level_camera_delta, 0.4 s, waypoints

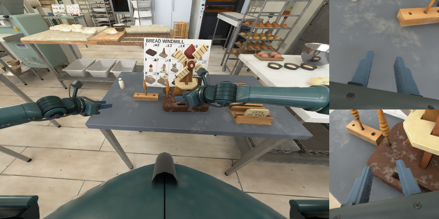R 79 334 410, -54 57 62, 76 0 65, 40. L -296 382 407, 37 60 71, 89 0 -47, 34. Base. Head 0 46. Camera 450, 0 72 69, 100 0 0

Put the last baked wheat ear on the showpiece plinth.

R361501563505500505500 L500500500499499500500 B500500500 E500499
